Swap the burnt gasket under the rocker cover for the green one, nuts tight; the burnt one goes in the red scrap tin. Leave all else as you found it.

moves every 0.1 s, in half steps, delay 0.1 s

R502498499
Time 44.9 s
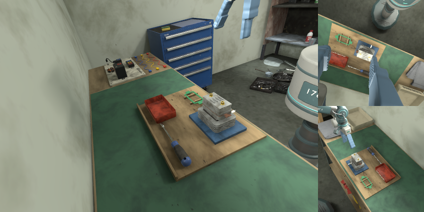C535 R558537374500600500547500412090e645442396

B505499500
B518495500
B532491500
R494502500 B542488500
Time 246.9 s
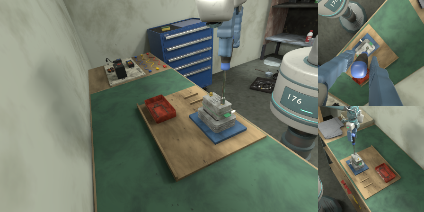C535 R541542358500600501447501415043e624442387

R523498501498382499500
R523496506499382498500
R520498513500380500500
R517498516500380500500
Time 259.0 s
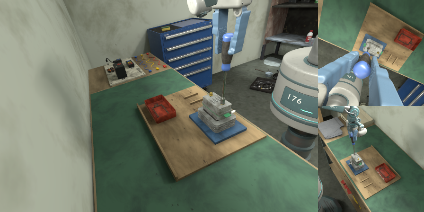C535 R540543366499600500450500586032e625442390

hold
R504498499500498500511
hold
hold
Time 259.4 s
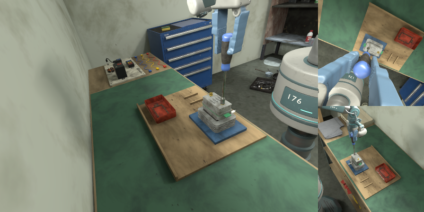C535 R540543366500600499450501587041e624442390

hold
R500498500500484500500
R493498498500440500500
R488496493500400500500
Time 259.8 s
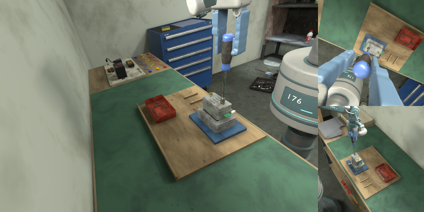C535 R540543365500600499441501581043e623442390

R490496486500386500500
R497498482500384500500
R503498480500384500500
R508498479498386501500
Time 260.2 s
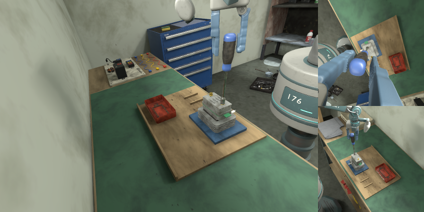C535 R537543363501600500402501521043e622443389

R511498482498386501500
R514498485498384501500
R517496487500384500500
R520496490500386500500
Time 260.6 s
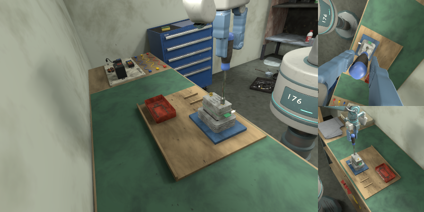C535 R540543359500600500428500431043e623443387

R523498493499386498500
R523498499499386498500
R522498504500384500500
R521498508500384500500
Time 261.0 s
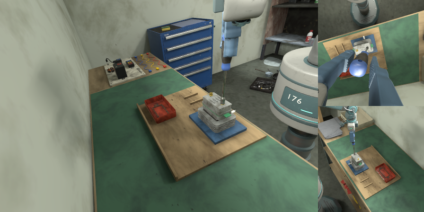C535 R544543358500600500505500400043e626441388

R520498511499386498500
R517498514499386498500
R513498517499384498500
R508496521500384500500
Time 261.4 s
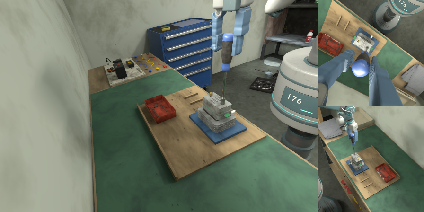C535 R547543360500600500579500438043e629440390

R504498522500386500500
R502498520500386500500
R497498520500384500500
R493496519500384500500
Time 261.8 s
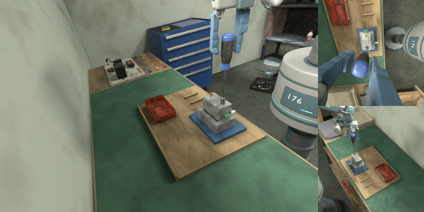C535 R548543364500600500598500520043e630440391

R488498516500384500500
R484498511500386500500
R482498503500386500500
R484498496500402500500
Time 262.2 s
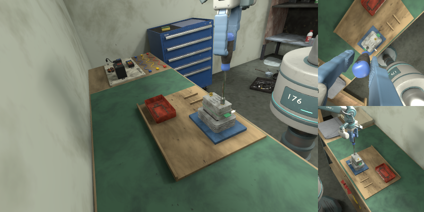C535 R545543367500600499558500581043e628440391

R493498496501446502500
R501498498501484502500
hold
hold
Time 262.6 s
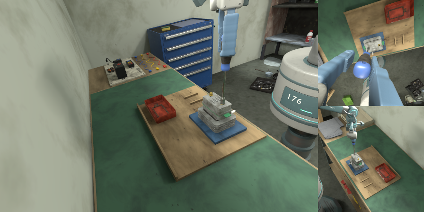C535 R542543367500600500516500599043e627441391

R502498501500502500474
hold
R502498501500500500500
hold
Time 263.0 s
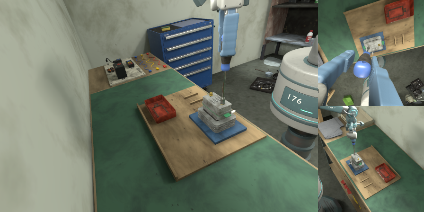C535 R542543367500600500517500599032e627441391

hold
hold
R504496499500518500500
R510496497500560500500
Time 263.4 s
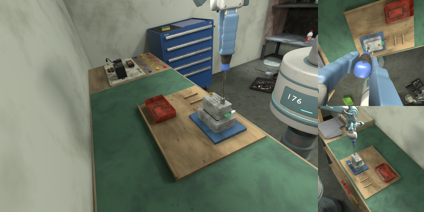C535 R543543367500600500522500598031e627441391

R515498495500596500500
R517498493500608500500
R514498492500610500500
R512498490500612500500
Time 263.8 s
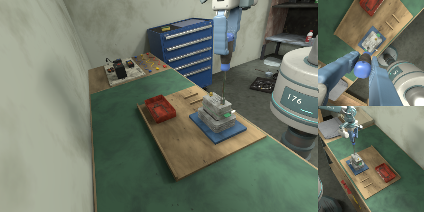C535 R545543365500600501583500556031e629440391

R511498488498612501500
R509498487498612501500
R504498486498612501500
R500496485500612500500
